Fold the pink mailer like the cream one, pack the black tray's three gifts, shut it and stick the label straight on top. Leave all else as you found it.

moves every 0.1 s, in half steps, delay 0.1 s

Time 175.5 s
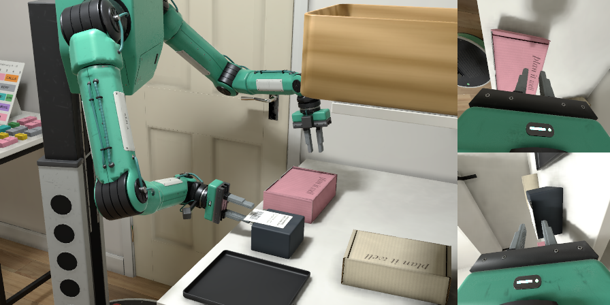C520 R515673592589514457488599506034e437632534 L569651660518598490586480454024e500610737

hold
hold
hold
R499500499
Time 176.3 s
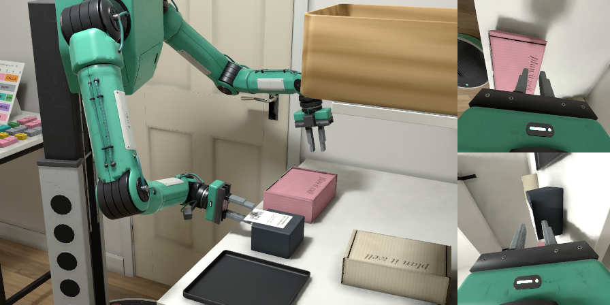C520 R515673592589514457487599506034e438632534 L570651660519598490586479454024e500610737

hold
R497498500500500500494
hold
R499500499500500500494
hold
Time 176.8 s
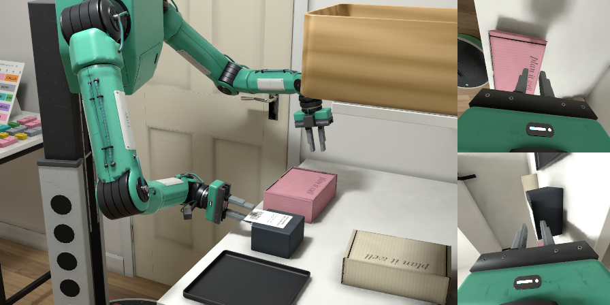C520 R515673591589514457487599506024e438632534 L569651660519598490586479454024e500610737

R500498500500500500494
hold
R497498500500500500494
hold
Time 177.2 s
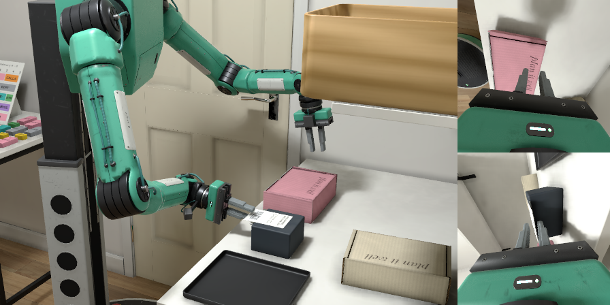C520 R516673591589514457487599506012e438632534 L569651660519598490586479454024e500610737

R497498500500500500496
hold
R499498501500500500497
hold
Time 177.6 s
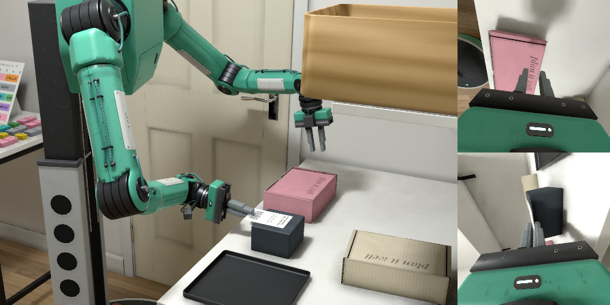C520 R515673591589514457487599506000e438632534 L569651660519598490586479454024e500610737

hold
L499500501
hold
hold
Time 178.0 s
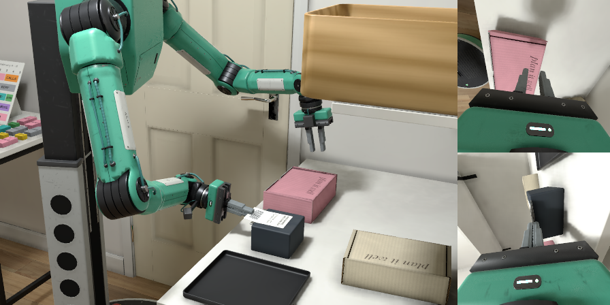C520 R515673591589514457488599506000e438632534 L569651660519598490586479454024e500610737

hold
R497474500
R499446501502500504500
R499432501503500506500
R500432506e514488485
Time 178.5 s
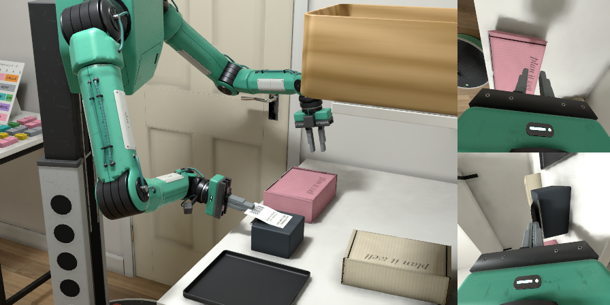C520 R516665592589516457486599507000e438630531 L570651660518598490586479454024e500610737

R511444521501500501500
R521462539
R530478556
R538490568500502500500
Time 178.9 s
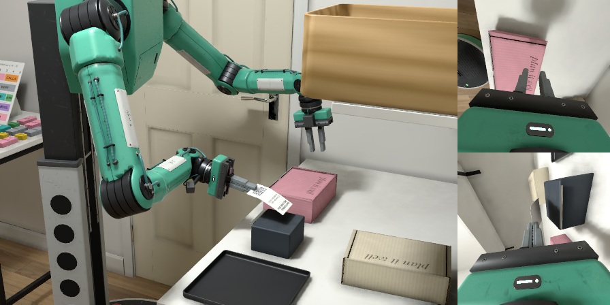C520 R518655596589518457484598508000e442630533 L569651660519598490586479454024e500610737

R542498578e547520579
R544500585e548516583
R547500585501500501500e544512588
R547500585501502501500e540506592
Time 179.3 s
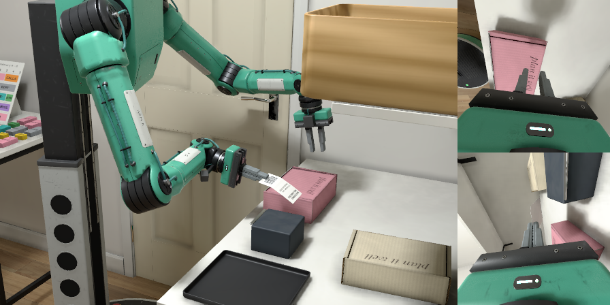C520 R528655613588518456484598508000e451635549 L569651660519598490586479454024e500610737

R547498585e540500592
R545498583e539496591
R545500583501500501500e536492591
R544498582e533486594
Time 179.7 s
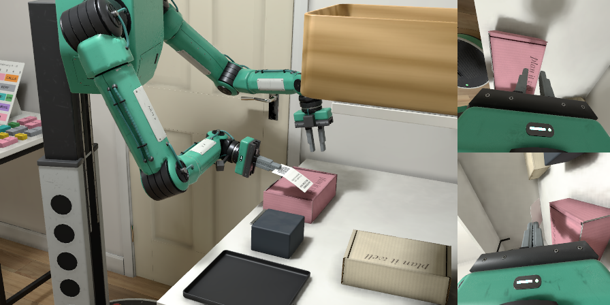C520 R538655632587518455484598508000e459635570 L570651660519598490586479454024e500610737

R538498571501500501500e527484583
R532500560e522484570
R524504547500500500500e519484556
R517510535e523480543
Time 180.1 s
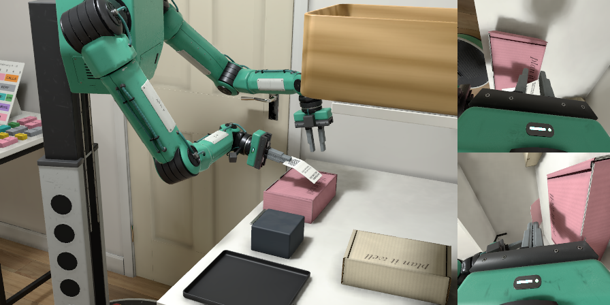C520 R548655648587519454483598509000e465632588 L570651660519598490586479454024e500610737

R511524521501500501500e525480529
R505534510e520484519
R501524501e513492509
R499506499
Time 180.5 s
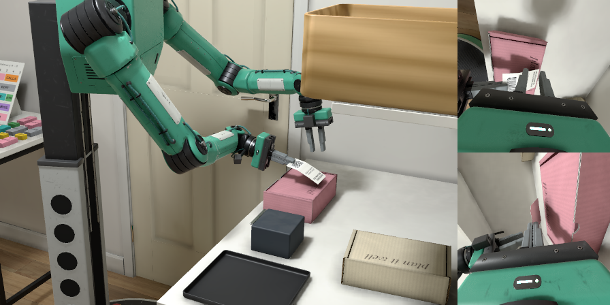C520 R551661654587519454483598509000e469628595 L570651660519598490586479454024e500610737

hold
hold
hold
hold
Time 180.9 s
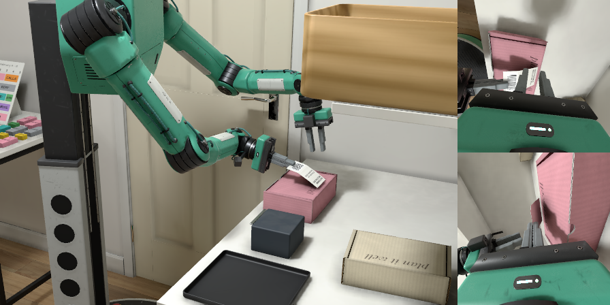C520 R551661654587519454483598509000e470628595 L569651660519598490586479454024e500610737

hold
hold
hold
R497496500e511492502
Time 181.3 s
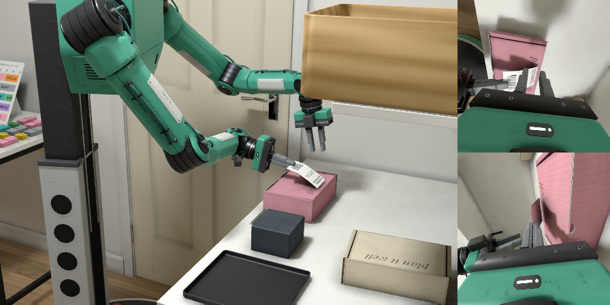C520 R551662654587520454483598509000e470628595 L570651660519598490586479454024e500610737

Re528480499
Re539472496
Re541470497
R497502497e534474502 L497504489503500503483
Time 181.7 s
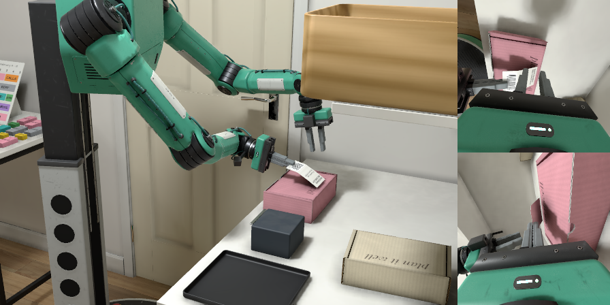C520 R551661654587519454483598509000e475625595 L570651660519598490586479454024e500610737

R496516499e514488508 L493526466506500511500
R496526499e498500514 L488544445509500517500
R493528499e493502516 L488550440511500518500
R492524500e498498517 L488548445511500518500
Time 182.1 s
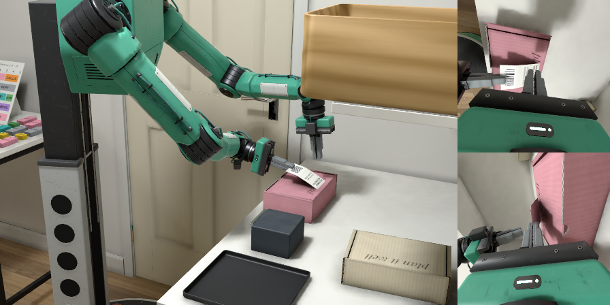C520 R550665654587519454483598509000e478622596 L568657654511599494588487453003e503611728

R492522503e501496517 L490546458508500512500
R492516503e500496514 L493542472504500507500
R493508502e500498508 L497540486502500504500
L497534494
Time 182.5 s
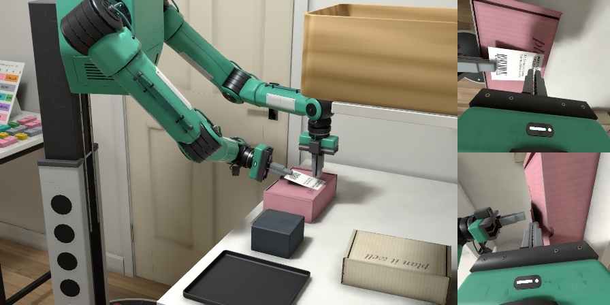C520 R549670655587519454483598509000e478621599 L567669644500600500588500453003e505612714

R499498499500500500500 L499526499
L499516499
L497506500
hold
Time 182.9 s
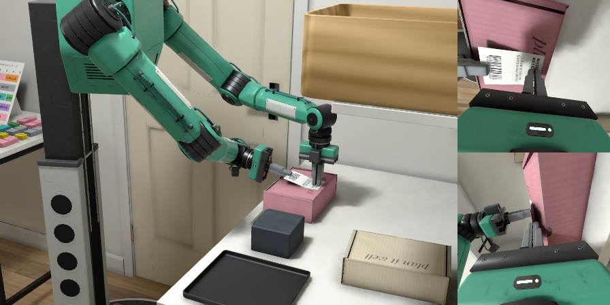C520 R549670655587519454483598509000e478621599 L567673644500600500588500453003e505613713

hold
R496492499500500500513
R490488502500500500507
R478490509
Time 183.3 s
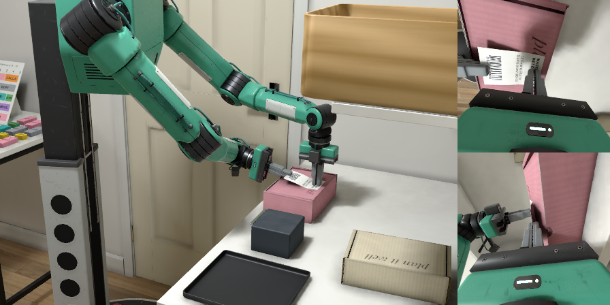C520 R549669655587519454483598509013e478621598 L567673644500600500588500453003e505613713

R479494508
R489496503501500501500
hold
hold
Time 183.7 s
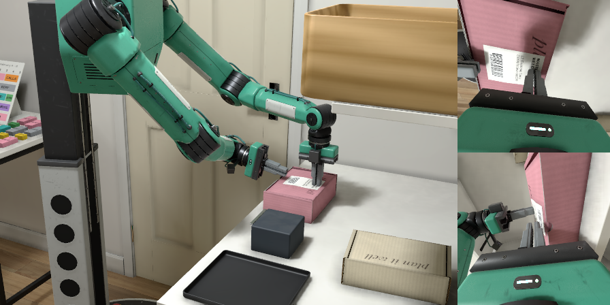C520 R545669657587520454482598510005e477622599 L567673644500600499588500453003e505613713

hold
hold
R487496493500484503508
R471496490502470507503
R460498484503464506500
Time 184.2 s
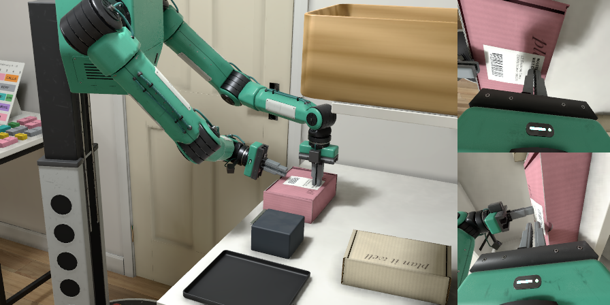C520 R544668656589522461480598508012e479622590 L567673644500600499588500453003e505613713

R453502486503464506500
R453510489502468504500e507496430
R460518493500474503500 L497506500
R476530497500484503500
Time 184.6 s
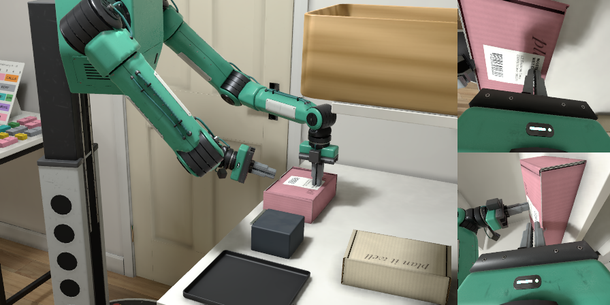C520 R535669654595526483474597505005e480623576 L567673644500600500588500453003e505613713

R491536497 L499506499
R510530495 L510504493
R520518496 L524504486
R515508495 L531504482
